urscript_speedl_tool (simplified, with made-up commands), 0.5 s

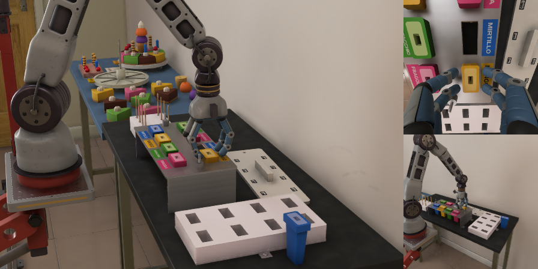R 11 580 1448, 1 100 0, 95 0 31, 43, tips 18 -30 147, 18 29 147, -18 29 147, -18 -29 147. Camera 698, 0 35 94, 100 1 0

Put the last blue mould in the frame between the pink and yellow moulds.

speedl(in_tool([-0.108, 0.019, -0.066, 0.00, 0.00, -0.01]), a=5)
rq_move(169)
set_thumb([0.000, 0.000, 0.000])
set_index([0.000, 0.000, 0.000])
set_middle([0.000, 0.000, 0.000])
set_ring([0.000, 0.000, 0.000])
